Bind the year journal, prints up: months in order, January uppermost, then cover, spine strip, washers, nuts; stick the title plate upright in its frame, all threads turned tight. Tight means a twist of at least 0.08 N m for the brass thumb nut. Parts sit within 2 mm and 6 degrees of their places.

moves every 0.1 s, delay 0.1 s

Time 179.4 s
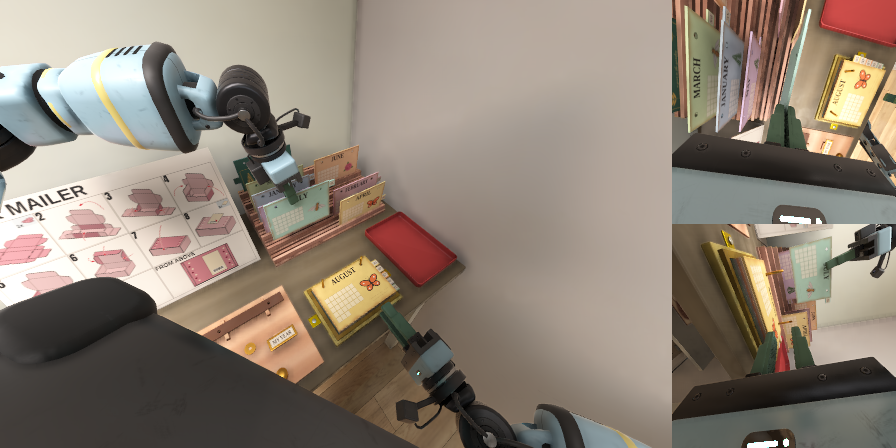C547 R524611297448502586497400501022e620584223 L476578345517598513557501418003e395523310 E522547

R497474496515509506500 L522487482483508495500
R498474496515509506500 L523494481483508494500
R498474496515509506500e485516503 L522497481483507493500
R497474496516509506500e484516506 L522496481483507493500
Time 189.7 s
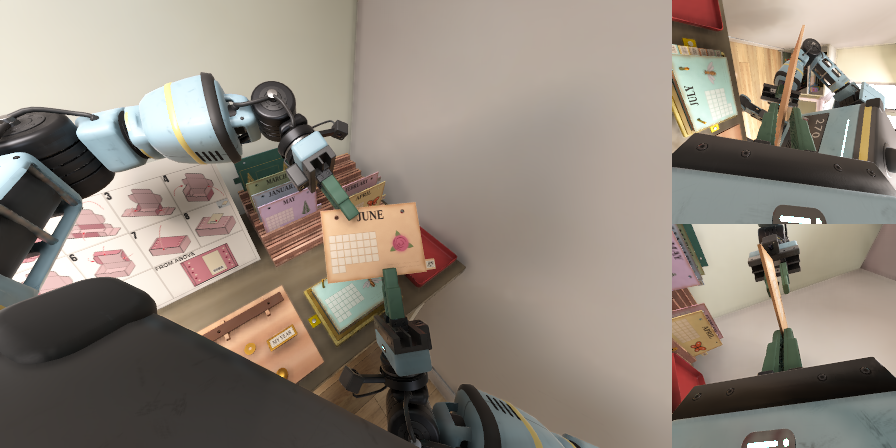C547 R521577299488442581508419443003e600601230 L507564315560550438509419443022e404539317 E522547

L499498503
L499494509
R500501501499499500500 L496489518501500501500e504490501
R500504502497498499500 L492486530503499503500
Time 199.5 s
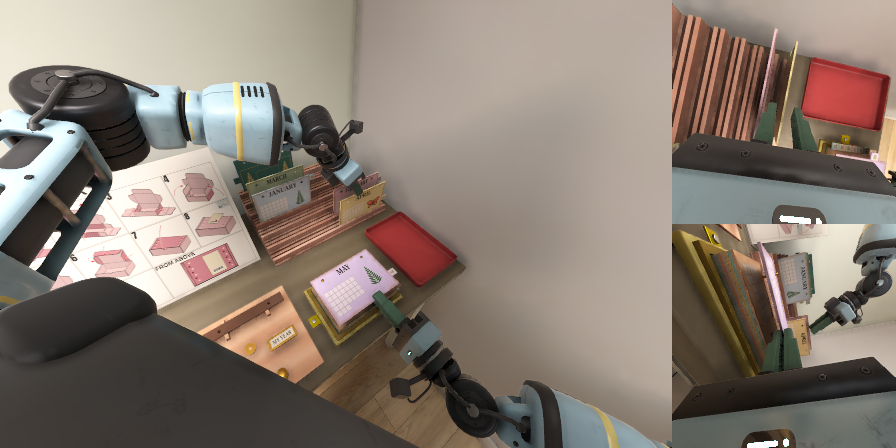C547 R520612304442500581500400500003e617585227 L512594371540587530557503418022e423529322 E522547

R500502500497500498500 L499517501500499500500
R500504501496500497500 L499522501
R500504501495500496500 L500519500500500500478
R500504500495500496500 L500512500
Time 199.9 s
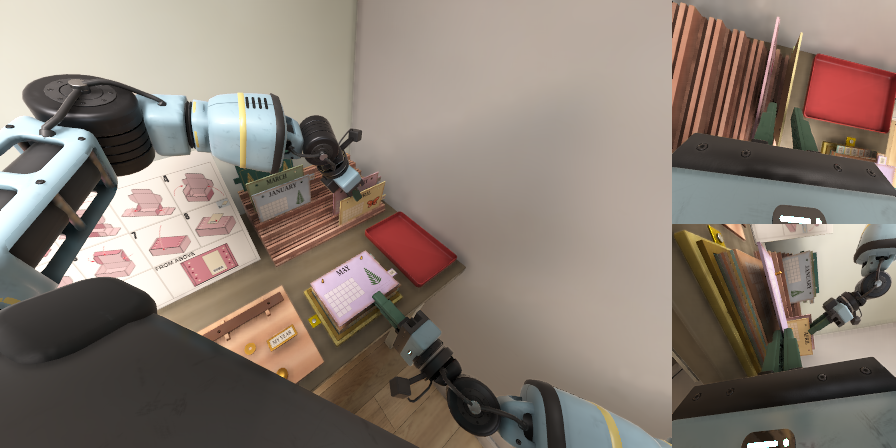C547 R521613305442505581497400504003e618584227 L512600372540587531557503418022e423532322 E522547

R500503500496500497510
R500502500498500499507
hold
hold
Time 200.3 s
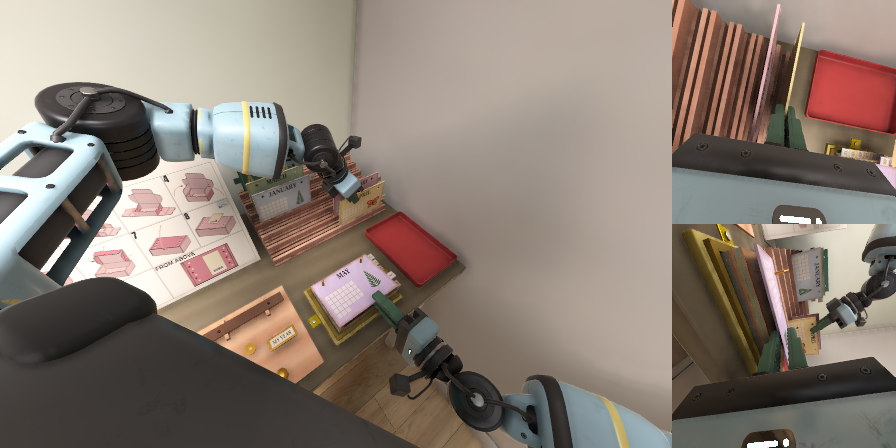C547 R520614305442512581493401510009e618581230 L512603372539587531557503418003e424533322 E522547

R500500499 L500499500
R503500495 L500493500e500492499
R507500490 L500484500
R510498485501501500500 L500469500
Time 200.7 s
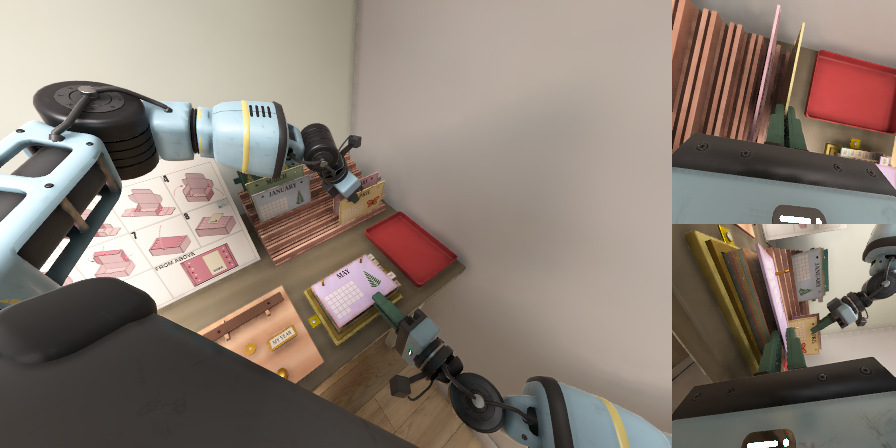C547 R521614304442512581493401510009e619581228 L512602372539587531557503418003e424532322 E522547

R510495483503502501513 L500457500
R505488488507504503500 L500449499499500500500
R500482494511507504500 L499449495497501499500
R498478497514509505500e491516497 L498460484492504497500
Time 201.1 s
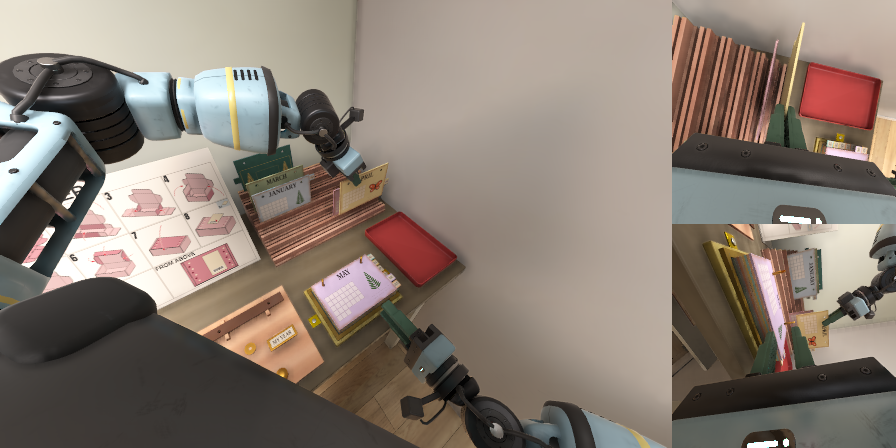C547 R525612298445507583495400505022e621583222 L512585371540587530557502418003e422525321 E522547

R497476497515510506500 L497474472487506495500
R497475496515509506500 L497487466484507494500
R497476496515509506500 L497493464483508494500
R497476496515510506500 L497496464483508494500e487507498
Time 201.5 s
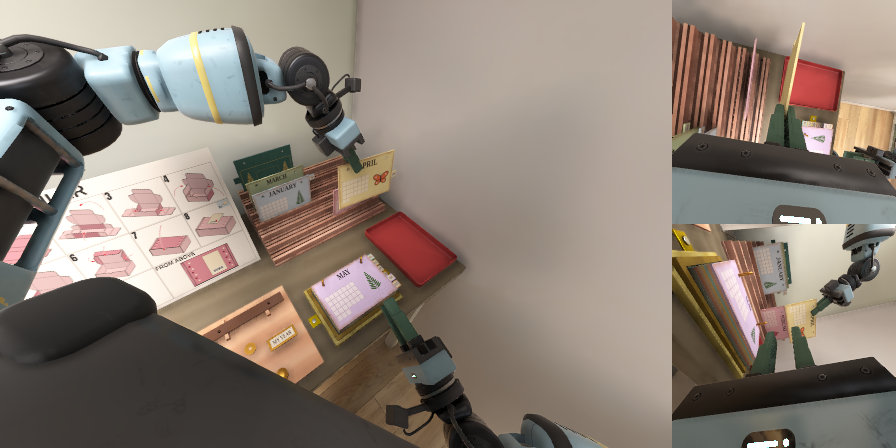C547 R524601296457484589503401484022e617590220 L511572361547587512550484415003e416523319 E522547

R498476496515510506500 L496496464483508493500
R498476495515509506500e482515506 L496496464483508493500
R497476495515509506500e482514508 L496495464483507494500
R497478495514509506500e481514507 L496495464483508494500
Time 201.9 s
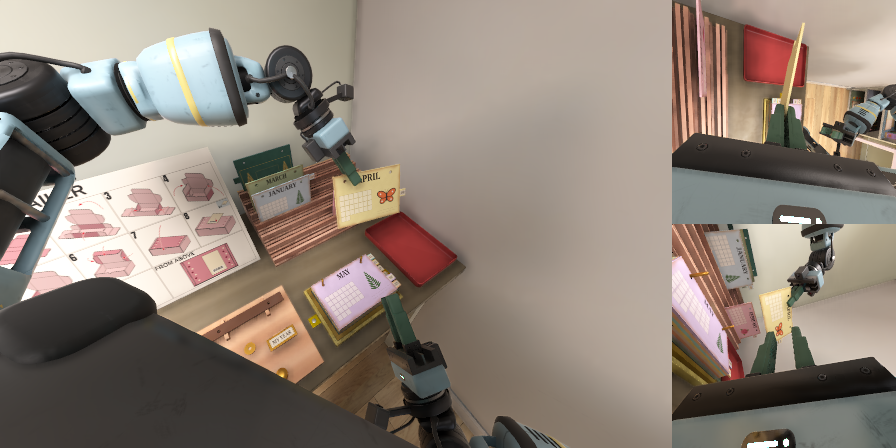C547 R523589294475458587508409459022e608599222 L510569343557580481535455418003e409528318 E522547

R498481495512508505500e483512506 L496495465483508494500
R499486496509506504500 L496494465483508494500
R499492498506503502500 L496494465483508494500
R500496499503501501500 L495494467484507494500
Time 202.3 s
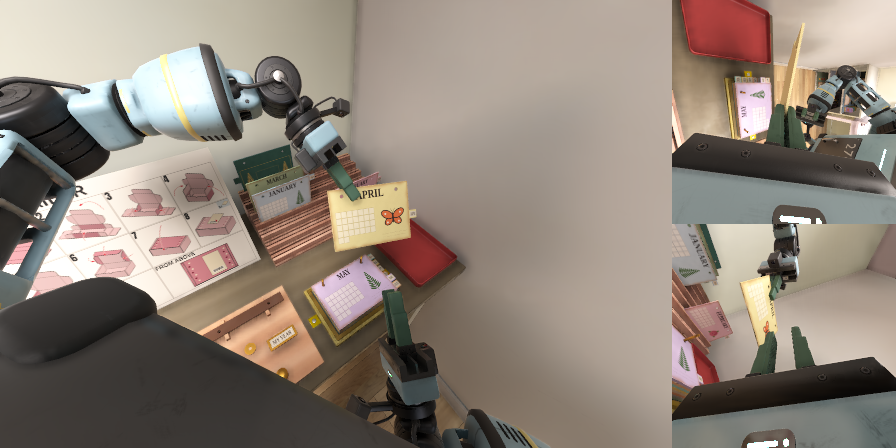C547 R522583292486444582509417445022e603603224 L508567329560568458523436427003e407532318 E522547

R500498501 L495494470485506495500
R499495507 L497495478489505496500
R498491514 L498497487493503497500
R497489517 L499499494
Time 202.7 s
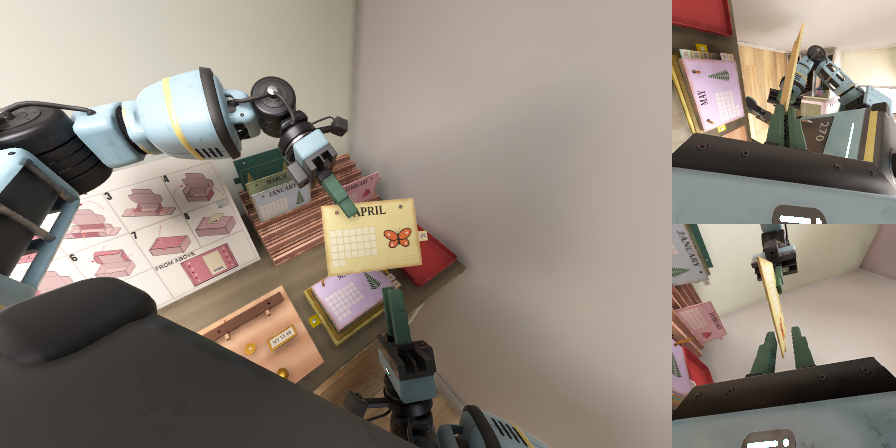C547 R522581293488442581509419443022e602603225 L507564317560553440511420441003e404538317 E522547

R498489515
R499493509
hold
hold
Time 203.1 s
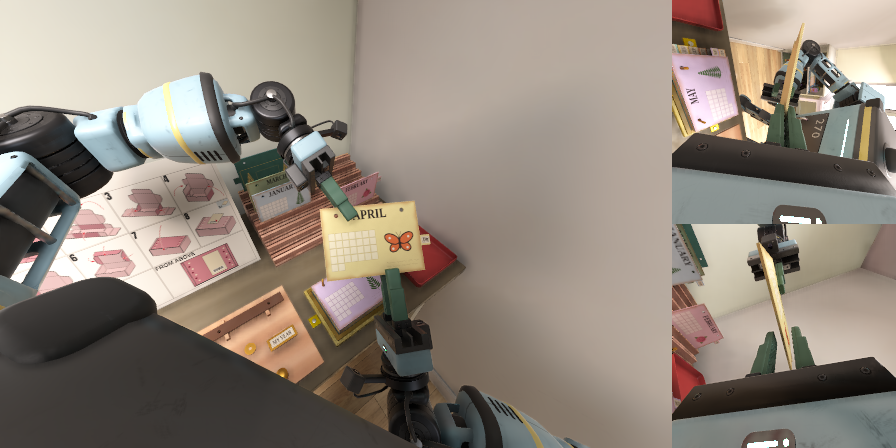C547 R521577299488442581509419443022e600602229 L506564315560550438509419443003e403539317 E522547

R500500500500500500478
hold
hold
hold
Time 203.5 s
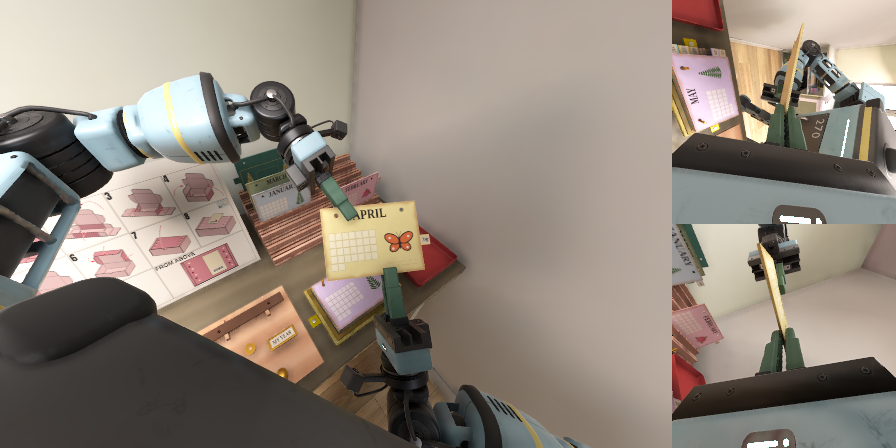C547 R521577299488442581509418443003e600602229 L506564315560550438509419443003e403539317 E522547

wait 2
L500500500500501500519
hold
L500500500500500500500
hold
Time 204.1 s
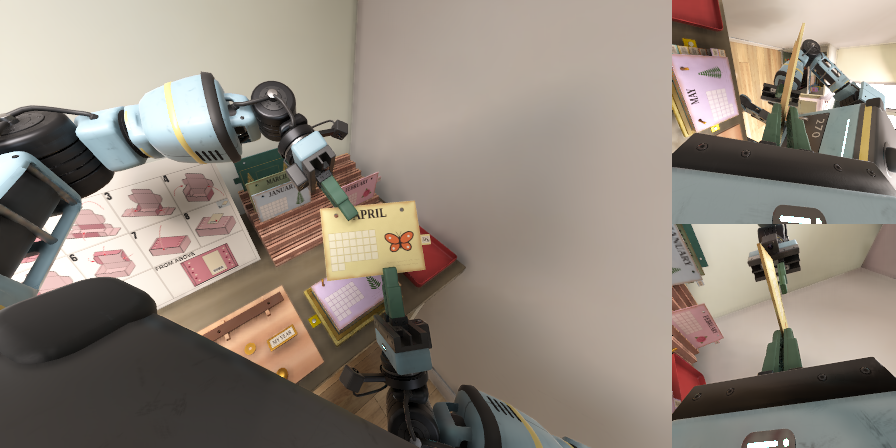C547 R521577299488442581509418443003e600602229 L506564315560550438509419442022e404539317 E522547

L499498503
L499494508
R500501500499500500500 L496489518501500501500
R500504501498499499500 L491485531503499502500
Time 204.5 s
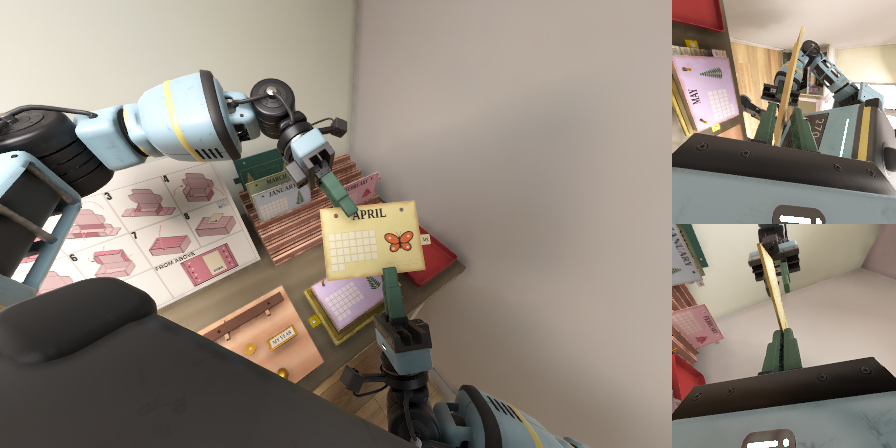C547 R521577299488442581509418443003e600602229 L506563317560550438509419442022e404539317 E522547

R500509502495496498500 L484489537506498505500
R500514503491493496500 L476500535511496509500e497484498
R500518504489491495500e517487497 L472508532514495511500e491484494
R499521505487490495500e518484498 L470510531515495512500e489487494
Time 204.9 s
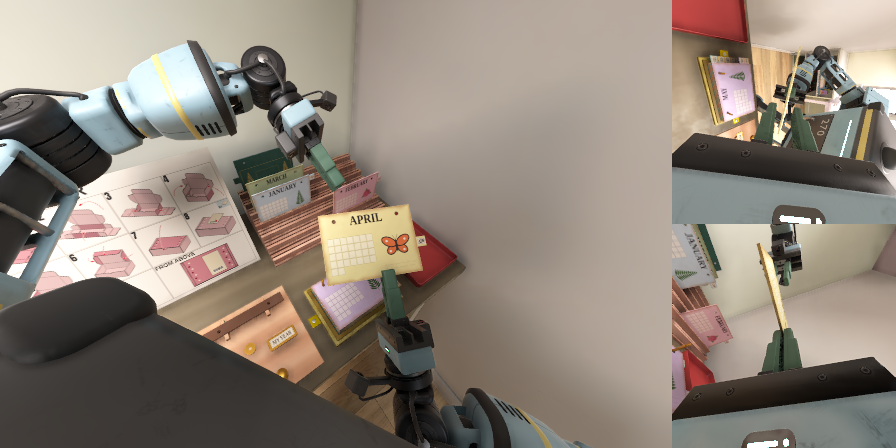C547 R521580300481449584509414450003e603600227 L499559331558560445517425436022e405534317 E522547

R500523506486490495500 L469511531515495512500e489489493
R500524505486489494500 L469511532515495512500
R500523504486489494500 L469511531515495512500
R500523504486490495500 L469510531516495511500
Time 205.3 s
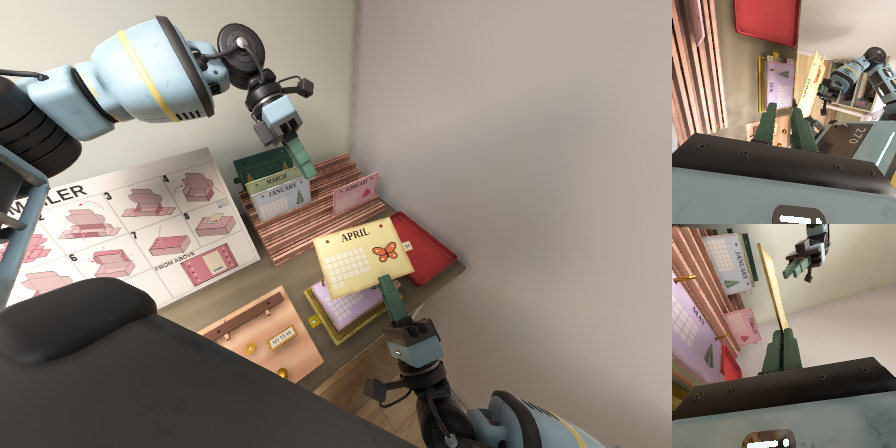C547 R520591302462471588508404472003e613592226 L484564346547582467536449422022e399528314 E522547

R499524503486490495500 L469510531516495511500
R500524503486489494500e513480503 L469509532515495512500
R501524503488491495500e510483504 L469509532515495512500
R501525502491493496500 L469508531515495512500
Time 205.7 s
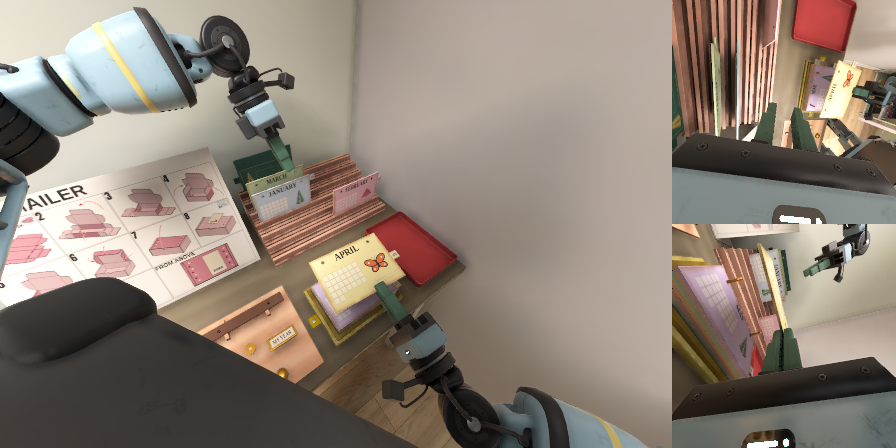C547 R520601304447492585502400493003e618585227 L470569359533594490548475416022e396526312 E522547

R500522501494496498500 L470512529514496511500
R500516501497498499500 L474518526513496509500e493501496
R500511500 L481521518509497507500e495500497
R500508500 L491518509505498504500e497504499
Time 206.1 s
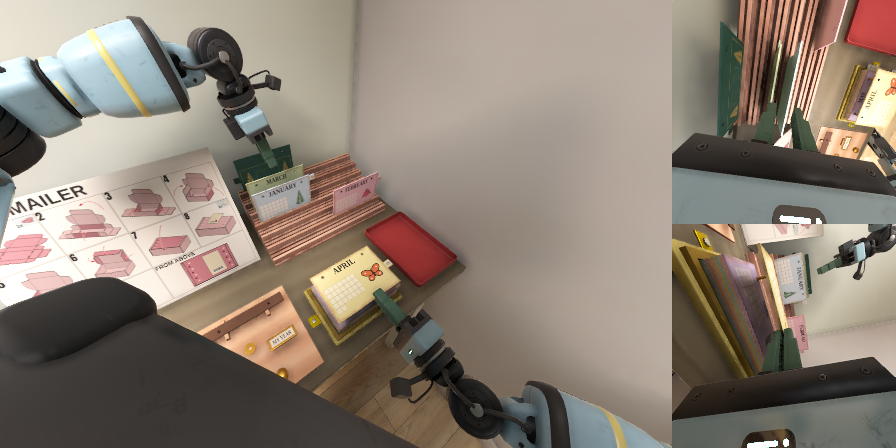C547 R520609304442500582500400500003e618585226 L459574370519598509555497417022e394526311 E522547

R500505500 L497513503e498506500
L499507501e499503500
hold
hold
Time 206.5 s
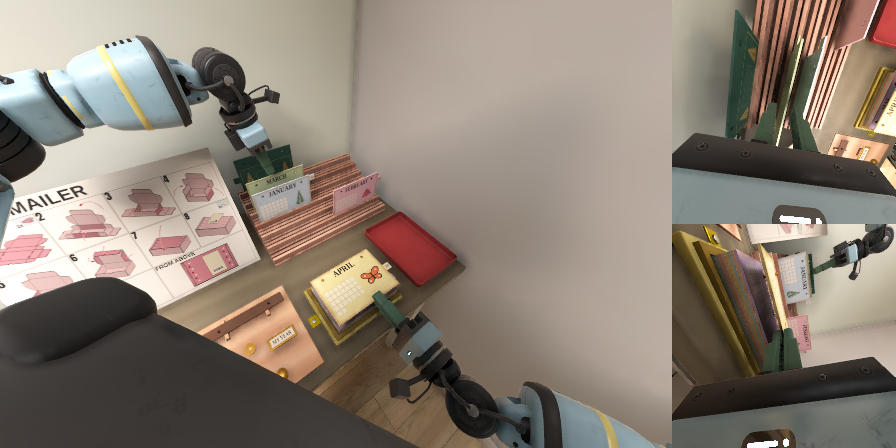C547 R520612304442500582500400500003e617586226 L456580373516598514557503418022e393528310 E522547

hold
R500501500498500499500 L501508500
R499502500497500498500 L501517499
R500503500496500497500 L500521499
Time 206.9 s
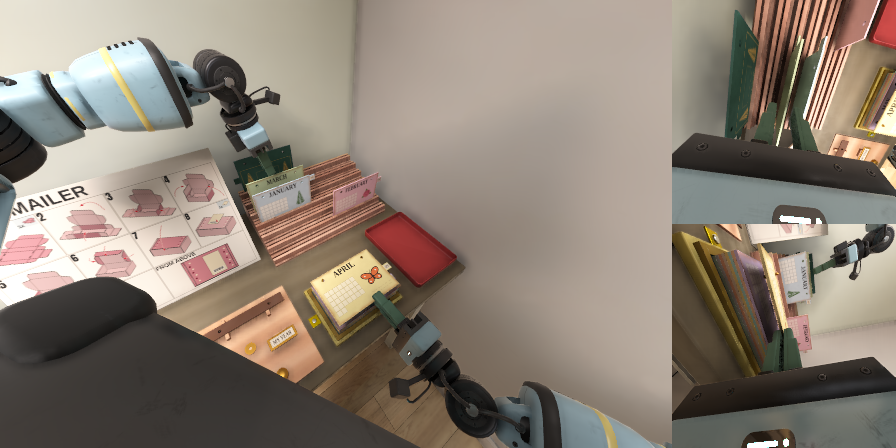C547 R520612305442502582499400502003e617585227 L456583373516598514557503418022e393530311 E522547

R500503500495500496500 L500519500500500500478
R500502500495500496500 L500512500
R500502500496500497510
R500501500498500499507
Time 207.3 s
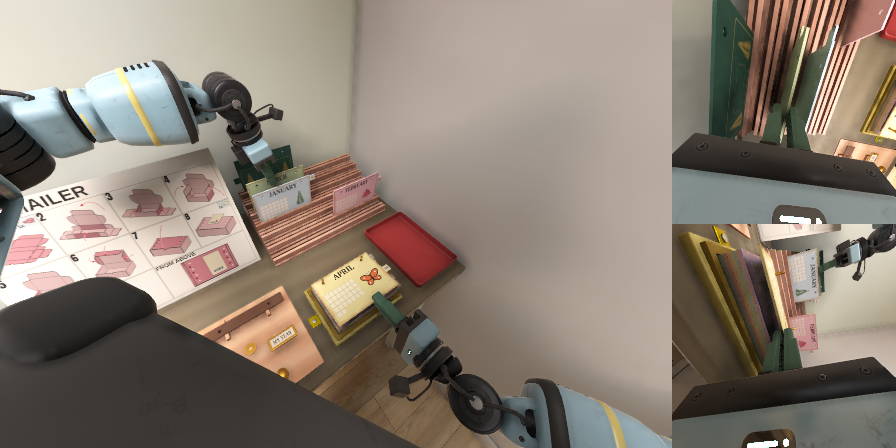C547 R520613304443510581494400508003e618583228 L456589373515598514557503418002e393532311 E522547

R500500500499500500500
R500501500
R500500500 L500499500
R503500495 L500493500
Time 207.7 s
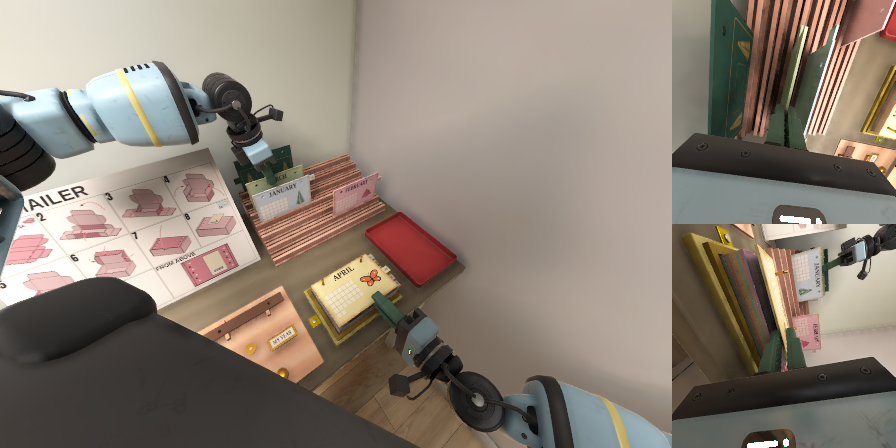C547 R520614304443512581493401510009e618582229 L456589373515598514557503418003e393532311 E522547

R507499490 L500484500
R510498485501501500500 L500470500
R511496483503502501513 L501457500e503482498
R506489488507504503500 L502449498499501500500
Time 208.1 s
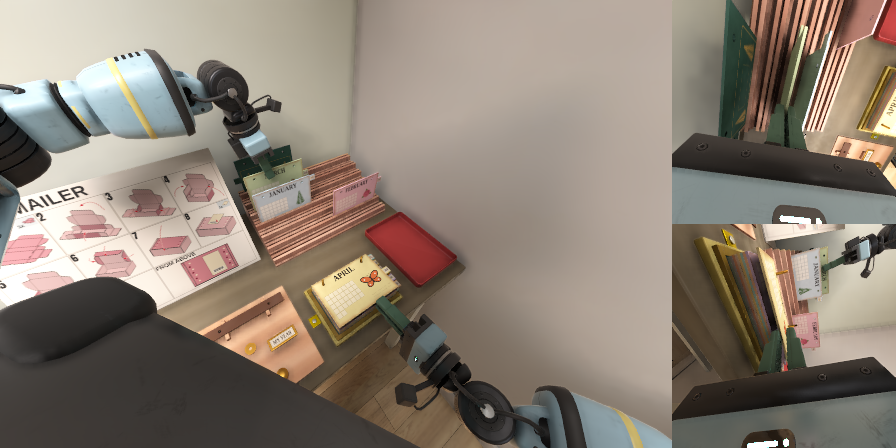C547 R523613301443512581493401510009e621581225 L456582373516598514557503418003e393529310 E522547

R500481494512507505500e495514492 L505450494497501499500
R497478497514509506500e490516497 L516464483492503497500
R497477497514509506500e488518498 L527482472487506495500
R497476497515509506500e487520499 L533495465484507494500
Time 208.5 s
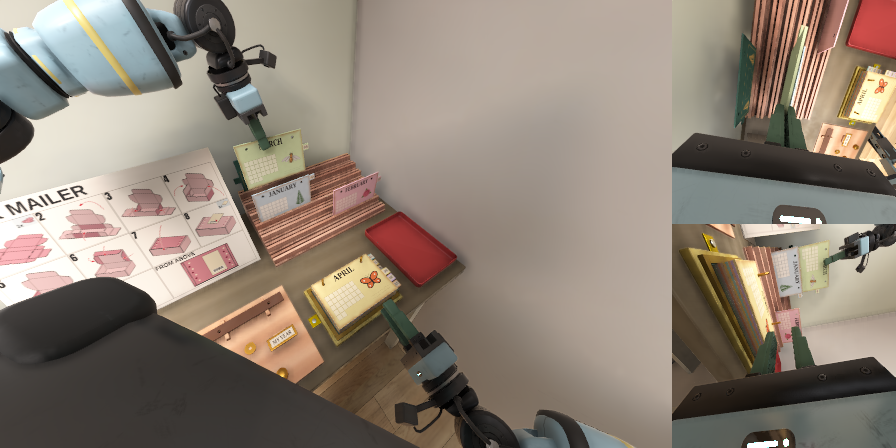C547 R524606297451496587500400495022e620586221 L460562369518598508555496416003e396521311 E522547

R498476497515510506500e485520501 L534502463483508494500
R497476496515510506500e484519502 L534505463483508494500
R498477496515509506500e483517503 L534505464483507494500
R498477496515509506500e482517504 L534505463483507494500
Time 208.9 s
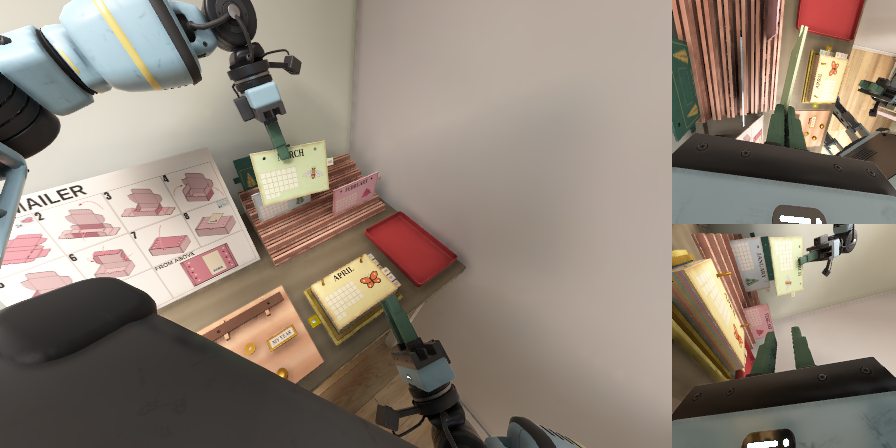C547 R523595295465472590506404473022e613594220 L474561353527595482543471415003e402522314 E522547

R498477495515509506500e481516506 L534503463483508493500
R498479495514509505500 L533503464483508493500
R498481496513508504500 L533503464483507493500
R498486497509506504500 L533503464483507493500
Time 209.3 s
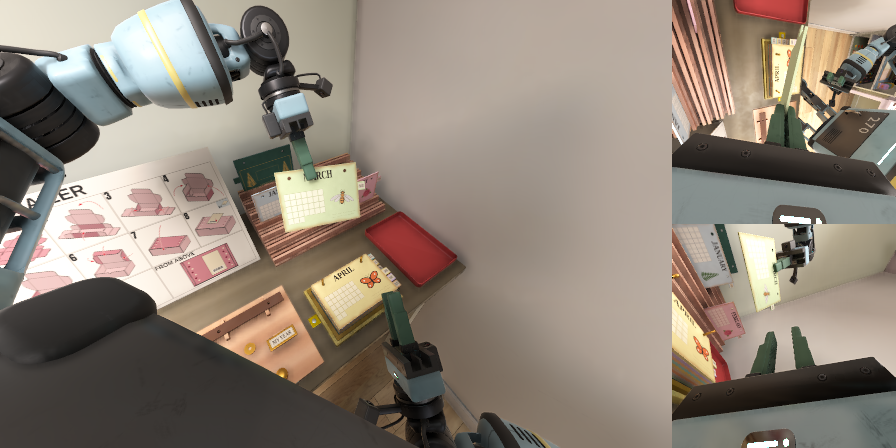C547 R522586293481451585509413451022e606601223 L489562338532584456530447421003e410526318 E522547

R499491498506504503500 L532502464483507494500
L531502466484507494500e521514507
R500498501 L528502470485507494500e522511506
R499495507 L520501478489505496500e516511504
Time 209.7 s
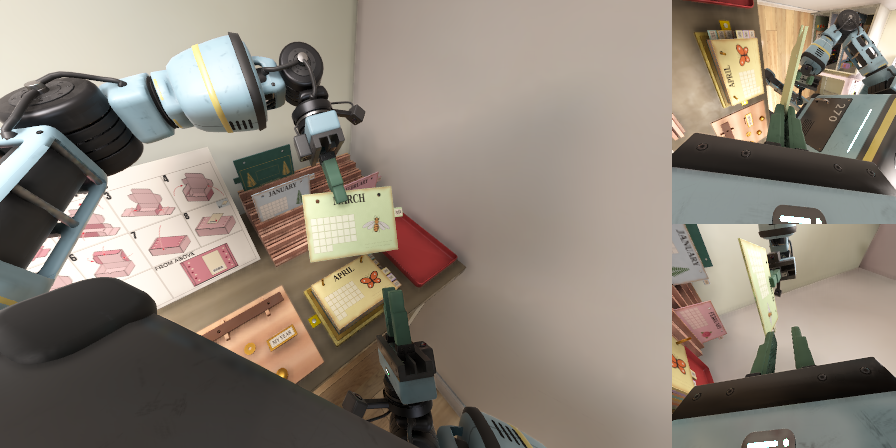C547 R522581292488442581509419443022e601603224 L505564321533564431514424436003e421533322 E522547

R498491513 L512500486493503497500e509507502
R497490516 L505501494e504504501
R498489515
R498493509 L500500500
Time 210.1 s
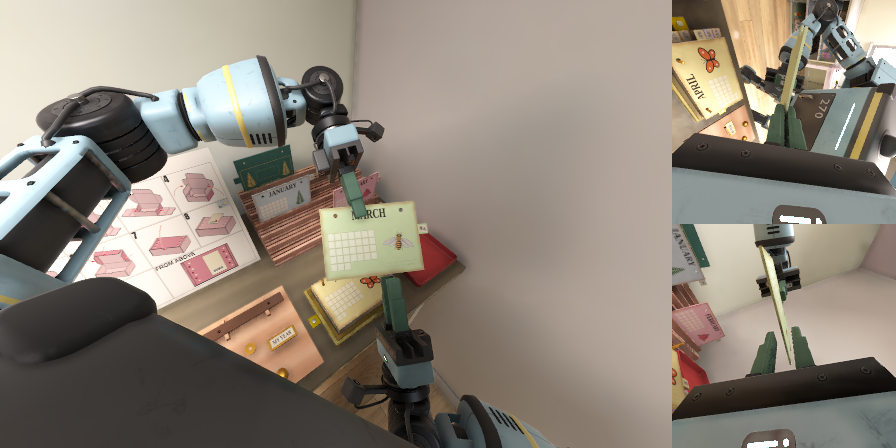C547 R521578297488442581509419443022e600603227 L510564316532557424508418443003e424535323 E522547

hold
hold
R501500500500500500478
hold
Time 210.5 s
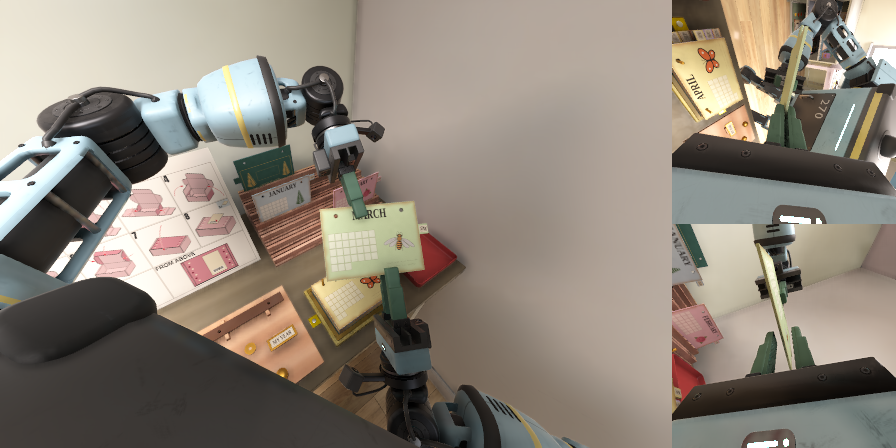C547 R521576299488442581509419443022e600602229 L510564316532557424508419443003e424535323 E522547

hold
hold
hold
hold
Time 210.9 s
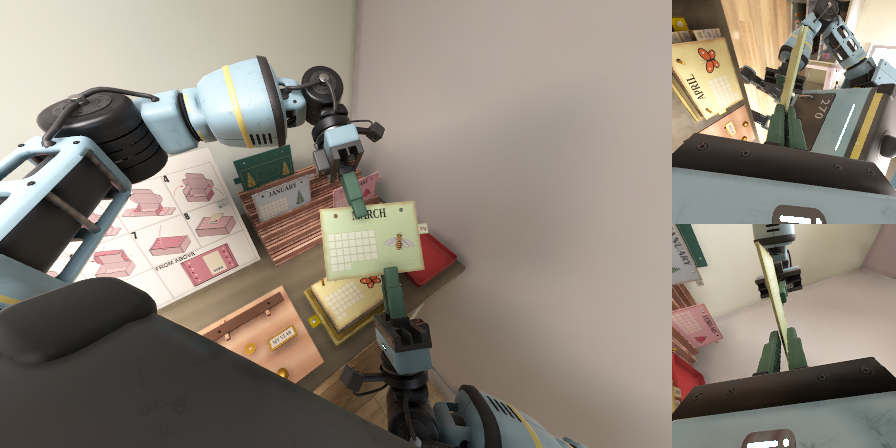C547 R521576299488442581509419443004e600602229 L510564316532557424508419443003e423535323 E522547

hold
hold
L500500500500500501519
hold
L500500500500500500500
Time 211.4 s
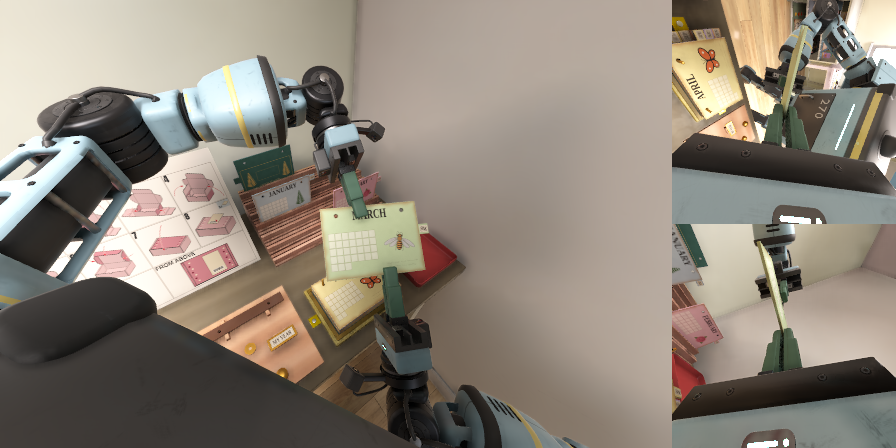C547 R521576299488442581509419443003e600602229 L510564316532557424509419443014e424535323 E522547

hold
L499498503
L499494508
R500502500499499499500 L498490518501499500500
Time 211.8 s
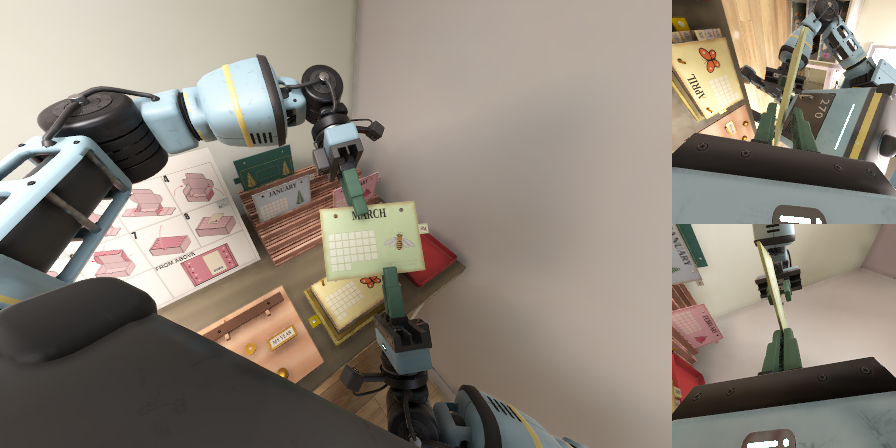C547 R521576299488442581509419443003e600602229 L510563317532557424508419443022e424535323 E522547

R500504501498498499500 L497486531503498500500
R500508502495496498500 L497491537508496501500
R500514504491494497500 L500503534513493501500
R500519505488492495500 L501513530516492501500
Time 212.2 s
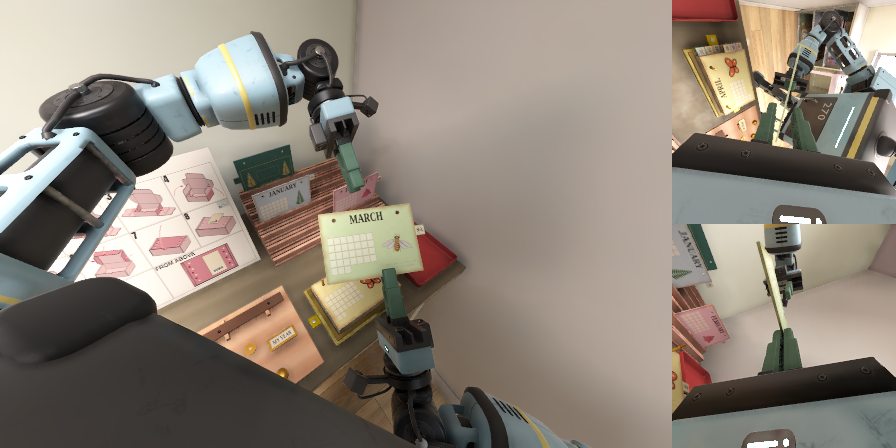C547 R521579300483447583509415448003e602601228 L509560330535563431512424437022e427532323 E522547

R499521505487490495500e519485498 L500516530517491501500
R499523505486489495500 L500516530517491501500e492492498
R500523505486489494500 L500516529517491501500
R500523504486490494500 L501514529517491501500
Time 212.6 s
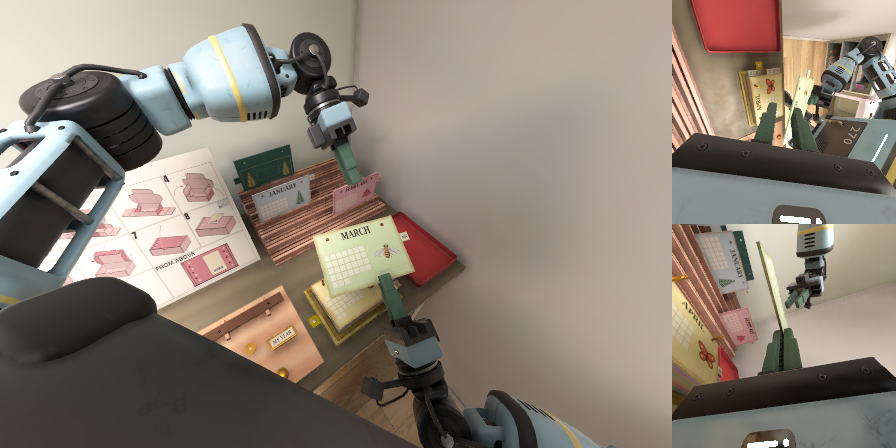C547 R520589302467466588509406467003e609596227 L509567343542578454523442422022e425530322 E522547

R500524504485490494500 L500515530517490501500
R500523504485489494500 L500515530517490501500
R500523504486489494500 L500514529517491501500
R501524503488491495500e510486504 L500514529517491501500
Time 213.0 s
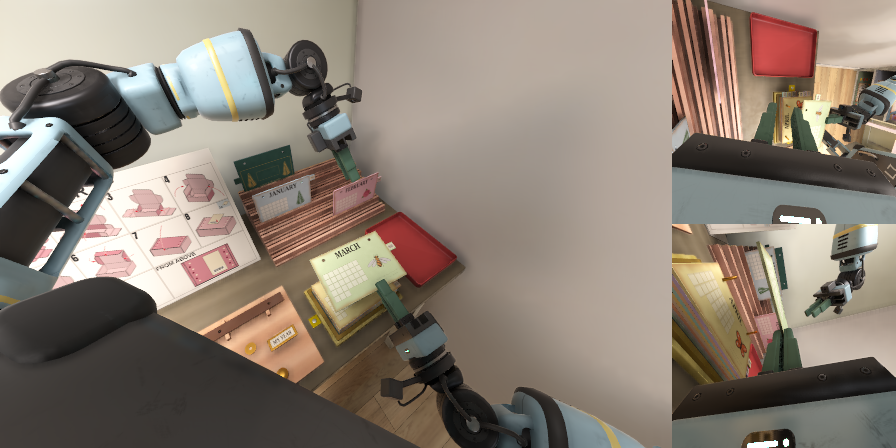C547 R520599304450489586503401489003e616588226 L509573356544588481536463414022e422529321 E522547

R501525502490494497500e505492504 L499513530517491501500e496495498
R500522501494496498500e501498501 L499513530516491501500
R500515500 L500512530517491501500
R500511500 L500518527516492501500
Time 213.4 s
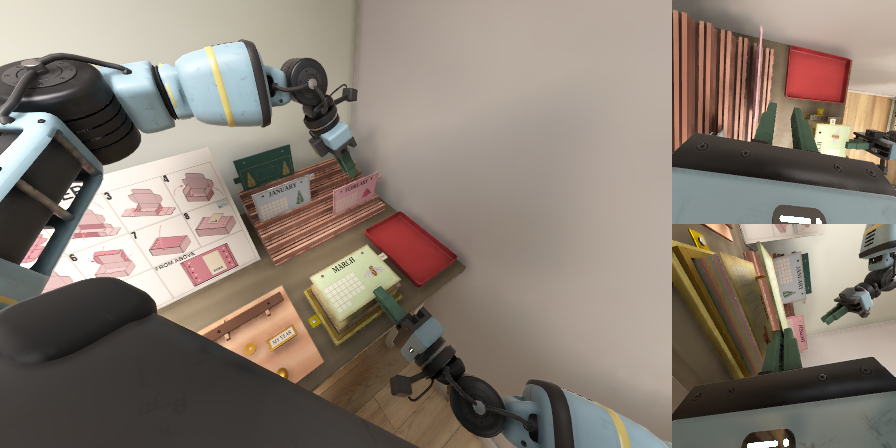C547 R520608305443501582499400501003e618584227 L508579369543590509548486413022e420527321 E522547

R500508500500500500500 L499522523514493500500
R500505500 L499524517510494500500
R500502500 L499520509
L500513503
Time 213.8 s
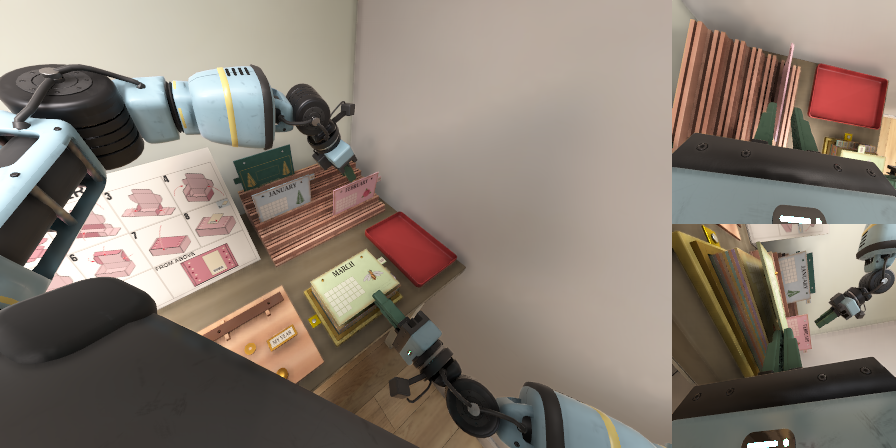C547 R521611305443501582499400501003e617586226 L508588378540587529556502417022e421528321 E522547

hold
L500501500501500500500
hold
hold
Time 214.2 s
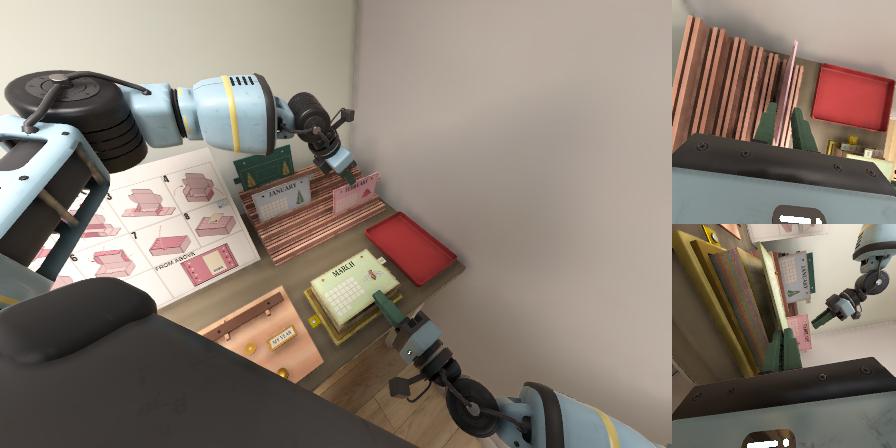C547 R521611305443501582499400501003e617586226 L508590378540586530556503417022e421530321 E522547

R500501500498500499500 L500508499500499500500
R500501500497500498500 L501517498
R500502501496500497500 L501522498499499500500
R500502501495500497500 L501520499499499500478
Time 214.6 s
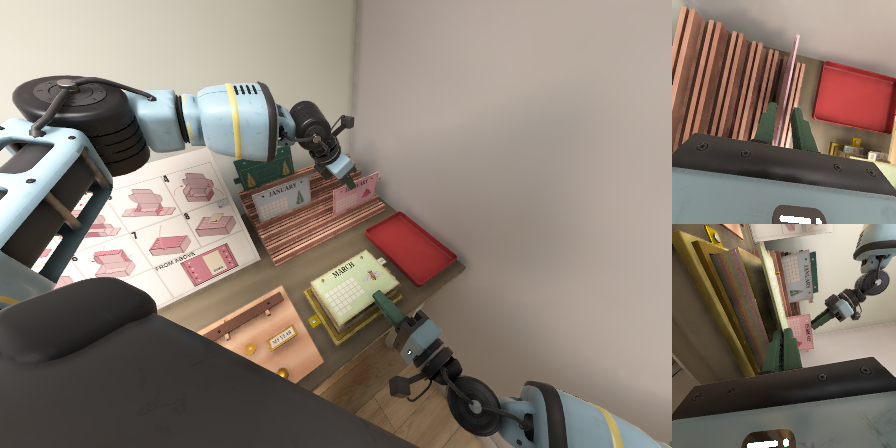C547 R521612305443505582497400504003e618585226 L508595378540586531557503418022e421531322 E522547

R500502500496500497500 L501512499
R500502500496500497510
R500501500498500498507
hold
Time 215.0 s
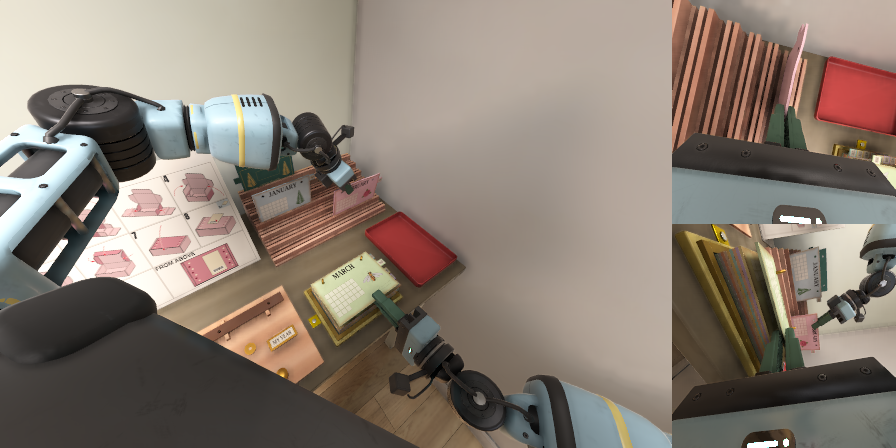C547 R520612305443512581493401510012e618582229 L508599377539587531558502418003e422534322 E522547

hold
R501500499 L500499500
R503500495 L500493500
R506500490 L500483500e500488499
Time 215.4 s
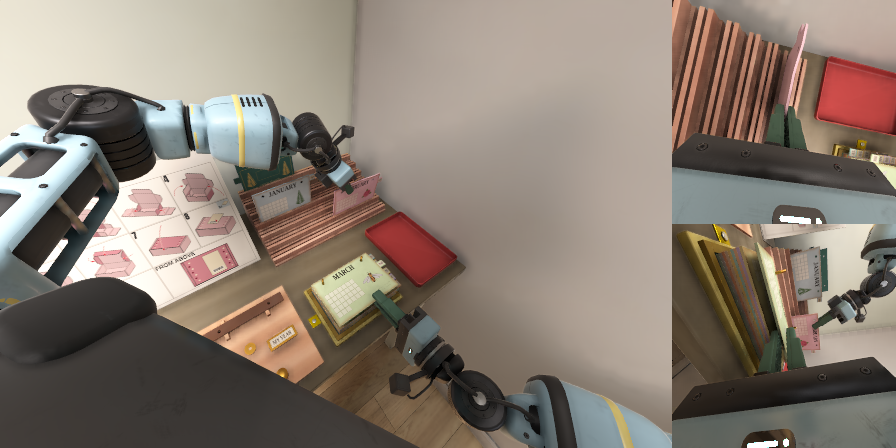C547 R521613304443512581493401510009e619581229 L508599377539587530558502418003e422534322 E522547

R510498485501501501500 L500467499
R511495482503502502513 L500456499
R506489488507504503500 L500450499
R500483494511507504500e495512493 L499450495498501500500
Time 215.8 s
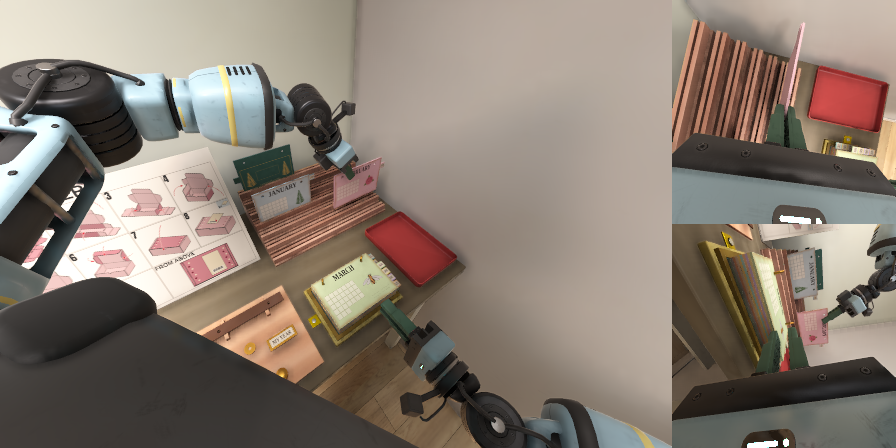C547 R525611298445509583495400507020e621582222 L508584377540587530558502419003e421527321 E522547

R497478497514509505500 L499461482492504497500
R497476497515509506500 L499476469486506495500
R497477497515509506500 L499489462484507494500
R497477496515509506500 L499495461483508494500
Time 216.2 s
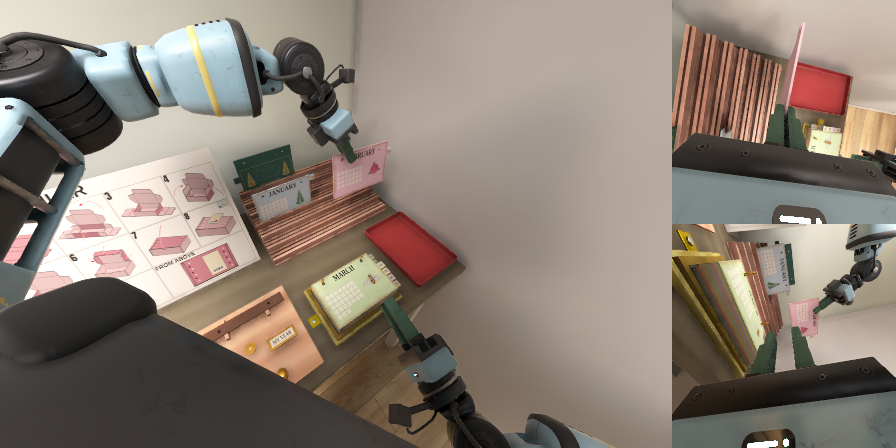C547 R524602297456487589502401487022e618588220 L508569367546588515552487416003e418522319 E522547

R497477496515509506500e484518503 L499498461483508494500
R498477496515510506500e483517506 L499498461483508493500
R497477496515510506500e481517506 L499498460483508493500
R497477495515509506500e480516505 L498498460483508494500
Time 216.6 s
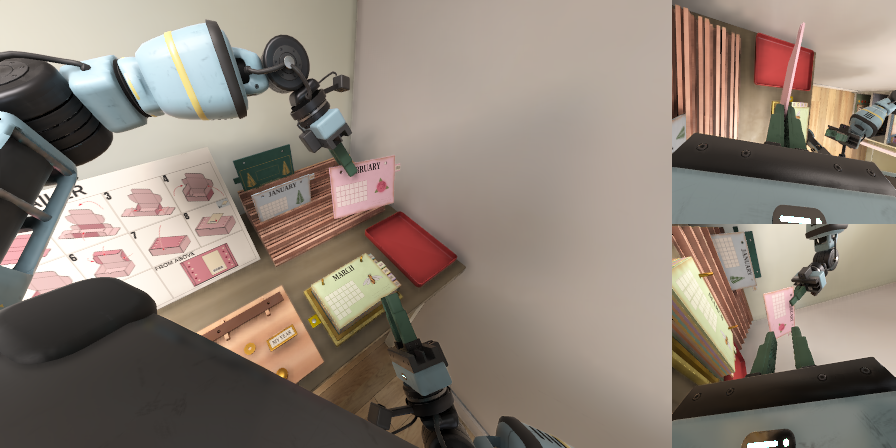C547 R523591295471464589507407464022e611596220 L508568350555583488540462417003e411526318 E522547

R498479495514508506500e481514506 L498497461483508494500
R498482495512508505500e483512506 L499497461483508493500
R498486496509506503500 L498496461483508493500
R499492498506504502500 L498496461483508494500
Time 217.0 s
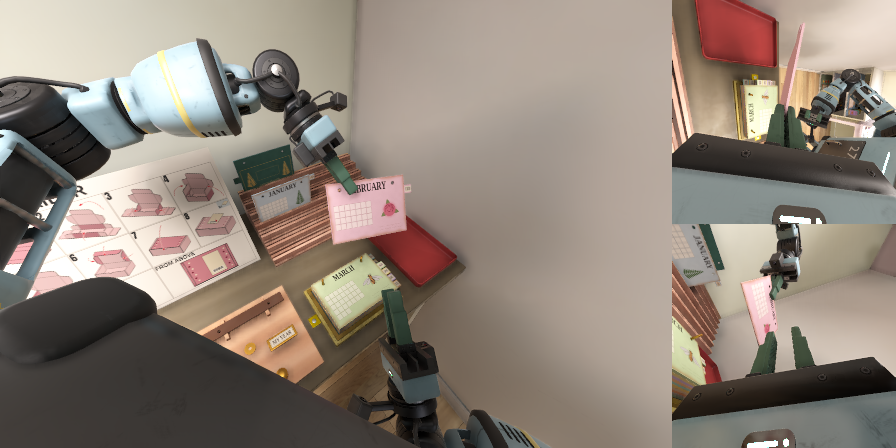C547 R522583293485445582509416446022e604603223 L507566333560570462525438425003e407532318 E522547

R500497499 L498496463484508494500
R500498501 L498496467485507494500e496509499
R499495507 L498497476489505496500e497505499
R498491513 L499498486493503498500e499506500
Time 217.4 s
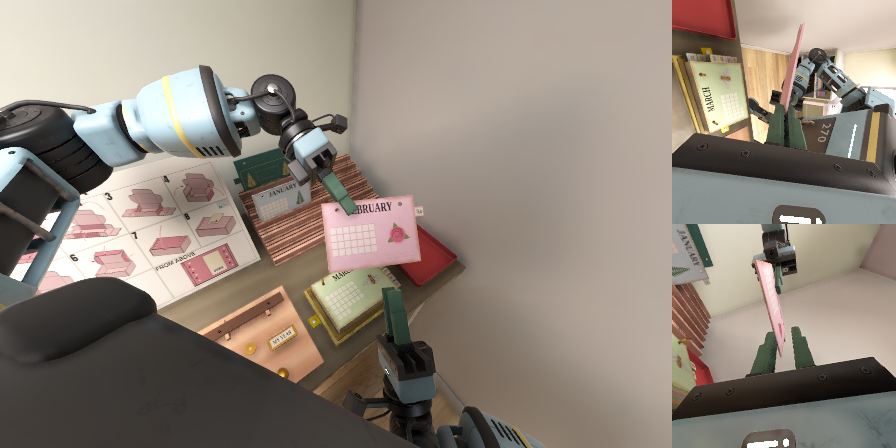C547 R522581293488442581508418443022e601604224 L507565318560554441511421440003e404538317 E522547

R498489516 L499499494
R498489515
R498493509 L500500500
hold
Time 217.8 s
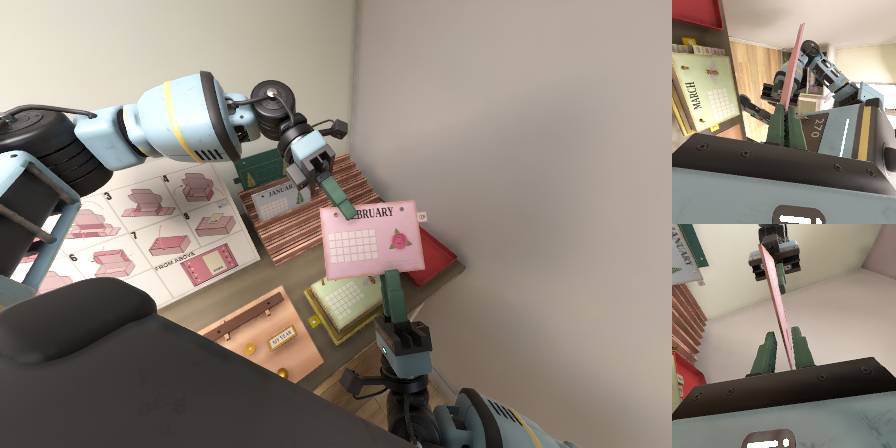C547 R521576299488442581508418443022e600603228 L506564315560550438509418443003e404539317 E522547

R500500500
R500500500500500500478
hold
hold
